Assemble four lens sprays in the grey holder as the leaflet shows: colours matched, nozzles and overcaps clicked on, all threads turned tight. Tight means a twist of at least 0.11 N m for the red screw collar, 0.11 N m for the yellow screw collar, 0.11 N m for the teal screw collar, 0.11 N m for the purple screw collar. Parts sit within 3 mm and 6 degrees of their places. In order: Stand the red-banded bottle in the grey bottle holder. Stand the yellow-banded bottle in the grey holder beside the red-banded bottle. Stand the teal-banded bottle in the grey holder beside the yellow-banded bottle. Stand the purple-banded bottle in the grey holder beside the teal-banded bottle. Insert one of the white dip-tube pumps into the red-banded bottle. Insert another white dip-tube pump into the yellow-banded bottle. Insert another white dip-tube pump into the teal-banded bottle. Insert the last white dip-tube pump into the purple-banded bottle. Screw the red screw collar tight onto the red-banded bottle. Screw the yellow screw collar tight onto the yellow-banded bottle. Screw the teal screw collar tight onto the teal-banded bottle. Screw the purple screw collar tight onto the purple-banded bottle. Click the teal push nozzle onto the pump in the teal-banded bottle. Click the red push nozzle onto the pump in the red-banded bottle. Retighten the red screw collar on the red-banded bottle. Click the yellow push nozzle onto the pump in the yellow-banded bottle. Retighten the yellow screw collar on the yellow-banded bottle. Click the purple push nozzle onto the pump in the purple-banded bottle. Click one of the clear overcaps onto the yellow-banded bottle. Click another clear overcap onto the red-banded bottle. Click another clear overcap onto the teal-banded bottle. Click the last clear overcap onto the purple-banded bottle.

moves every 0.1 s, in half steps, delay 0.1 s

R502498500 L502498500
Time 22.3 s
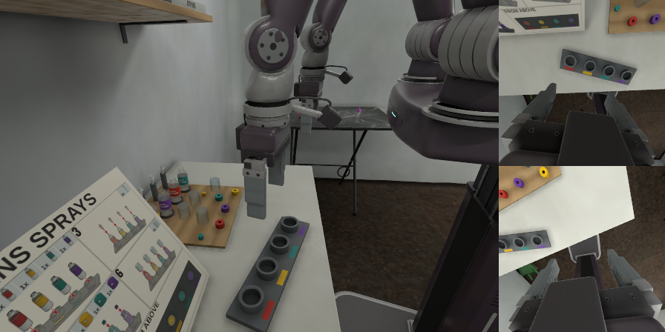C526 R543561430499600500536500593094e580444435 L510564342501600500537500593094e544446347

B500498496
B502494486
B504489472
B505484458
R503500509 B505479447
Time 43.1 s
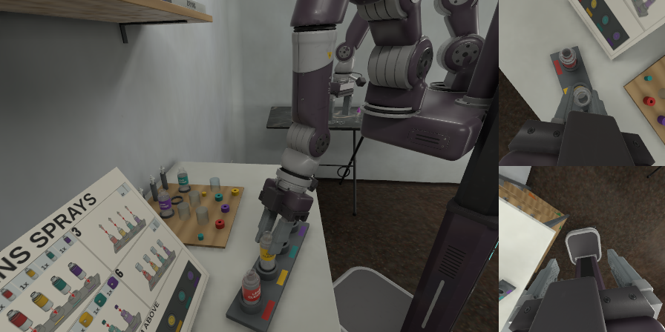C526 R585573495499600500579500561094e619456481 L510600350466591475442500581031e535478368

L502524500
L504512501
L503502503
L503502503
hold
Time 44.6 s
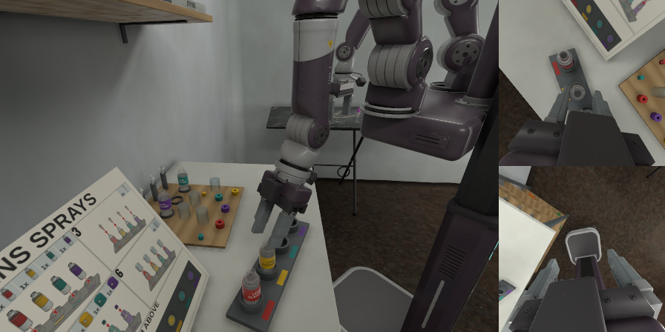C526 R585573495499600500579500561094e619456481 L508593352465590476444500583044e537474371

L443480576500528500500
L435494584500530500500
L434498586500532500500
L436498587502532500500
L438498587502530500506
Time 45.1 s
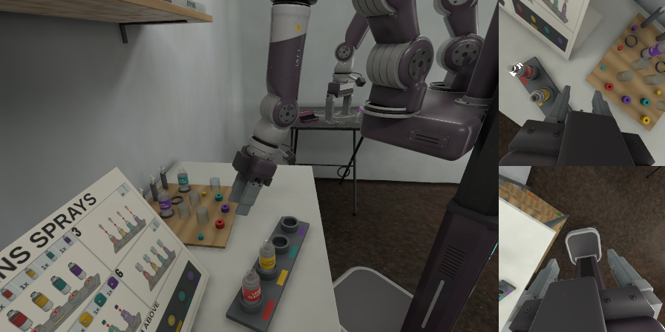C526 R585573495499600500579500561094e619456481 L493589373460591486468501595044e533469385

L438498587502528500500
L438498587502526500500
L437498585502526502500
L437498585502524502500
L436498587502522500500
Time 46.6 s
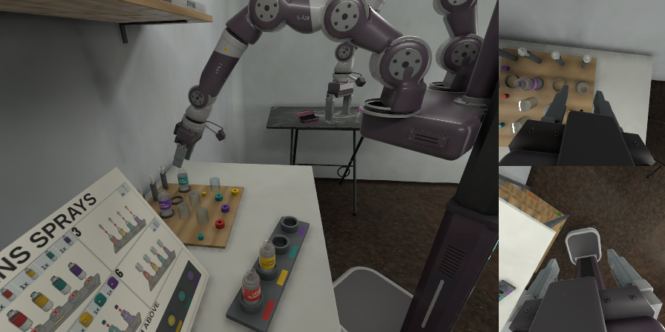C526 R585573495499600500579500561094e619456481 L445591438459591509522501597050e516487421

hold
hold
hold
L502504500
L500516500
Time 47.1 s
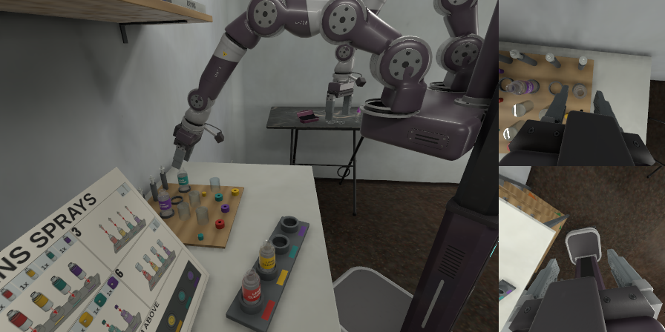C526 R585573495499600500579500561094e619456481 L444592439459590510523500597050e515490422

L500532498
L502544498
L502544498
L502536498500500500500
L502522500
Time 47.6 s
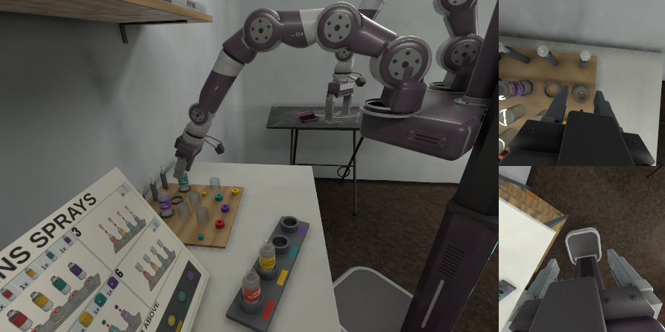C526 R585573495499600500579500561094e619456481 L443603439459591510523500597050e513498423

L504508501
hold
hold
hold
L502498498500500500479
hold
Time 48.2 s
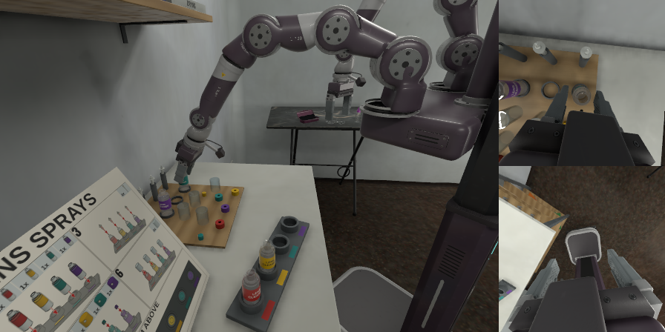C526 R585573495499600500579500561094e619456481 L443605439459591510523500597050e512501423

hold
hold
hold
hold
L502468500
L507442495500498500500
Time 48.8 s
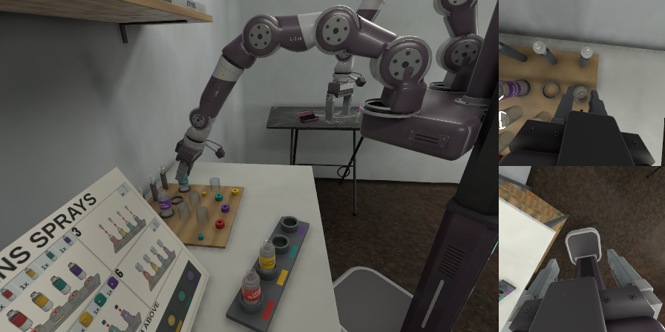C526 R585573495499600500579500561094e619456481 L443605439459591510523500597031e512501423

L530434476500496500500
L553442454500494500500
R504498499 L568462439500490500500
L577484429500488500500
L582494425500486498500
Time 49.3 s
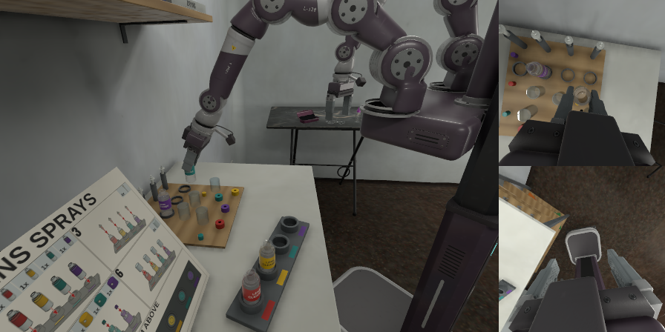C526 R585573495499600500579500561094e619456481 L455591428458590507517500599031e518483418

L582496424500484498500
L582498424498484500500
L582498424498484500500
L582496422500482500500
L584498424500480498500
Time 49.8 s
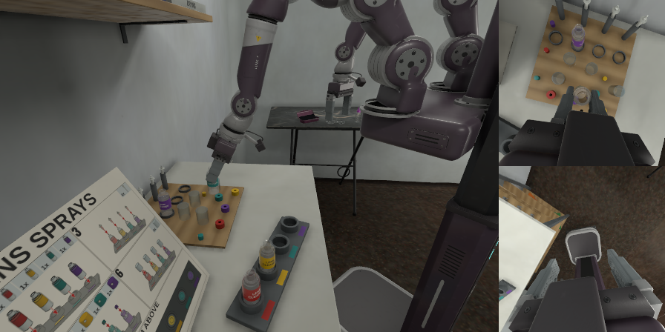C526 R585573495499600500579500561094e619456481 L476591408457590501503500600031e525474408

L582498424498476498500
L582498424498476500500
L584498424498474500500
L584496424498472500500
L583498426498470500500
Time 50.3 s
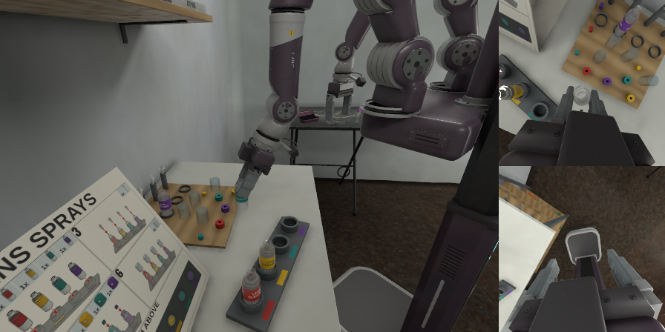C526 R585573495499600500579500561094e619456481 L498590387458591492480499598031e532469395

L583502426498468498500
L576512431498468498500
Re502500500 L566524441498470500500e504524446
L545532461498480500500
L525534481498490500500
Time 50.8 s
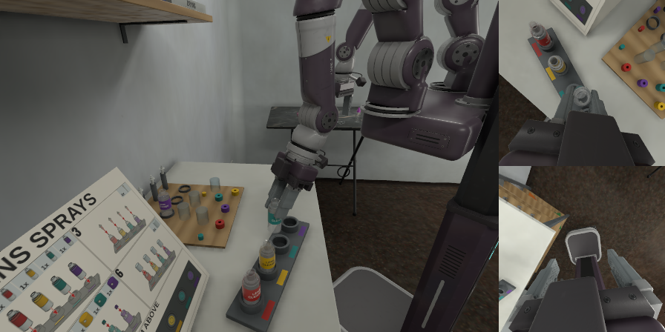C526 R585573495499600500579500561094e619456481 L517594370462591481455499589031e537471381

L511522494
hold
hold
hold
L504500501
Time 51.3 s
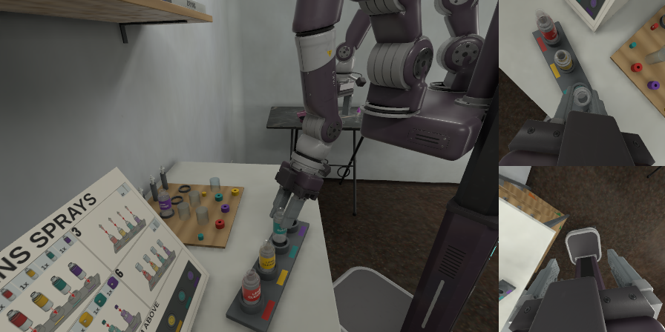C526 R585573495499600500579500561094e620456481 L518598368463590480452500588031e535476377

L504506499
L502516498
L502526500
L502528502
L503524503
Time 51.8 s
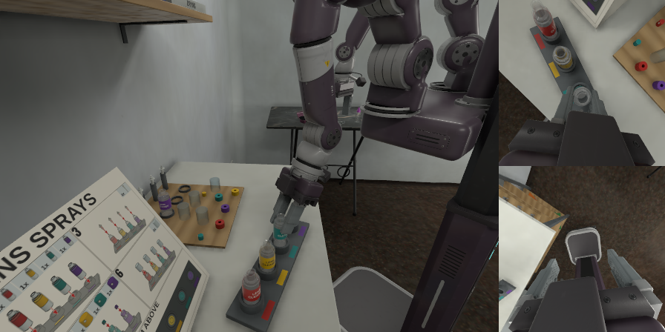C526 R585573495499600500579500561094e619456481 L519602368463591480452500588031e533480376

L502512500
hold
hold
hold
L504502499500500498513
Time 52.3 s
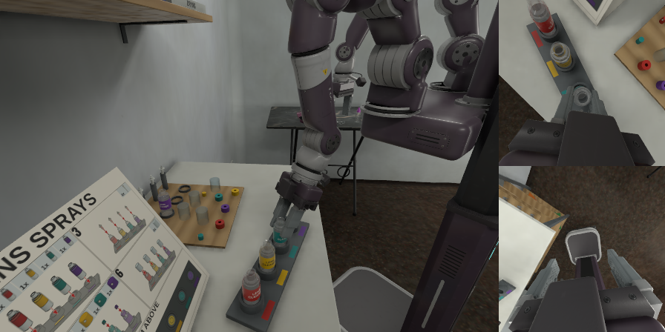C526 R585573495499600500579500561094e619456481 L519604368462590480452500588031e532484376

hold
L500500500
hold
L502492500
L502470500
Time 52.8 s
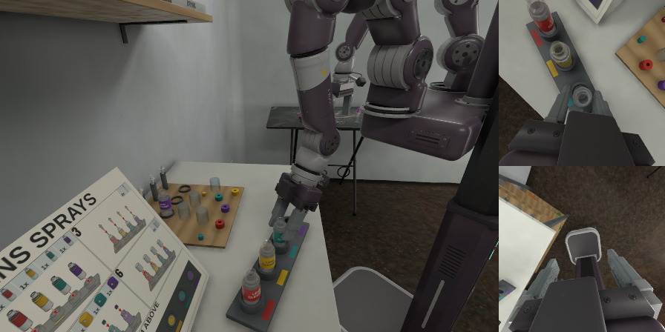C526 R585573495499600500579500561094e620456481 L519605368463591480452500588044e532484376

L500446502
L484434509502506500500
L461434518502512500500
L434456531500518500500
L414482539500524500500
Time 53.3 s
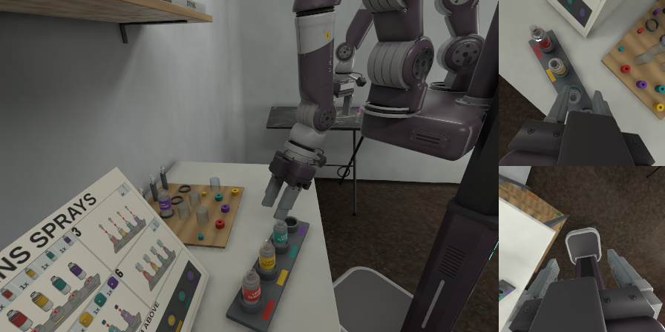C526 R585573495499600500579500561094e619456481 L513590371462591482458500591044e537470381

L405494543500526500500
L405496543500522502506
L407496543502520502500
L409496544502520500500
L407496543502518500500
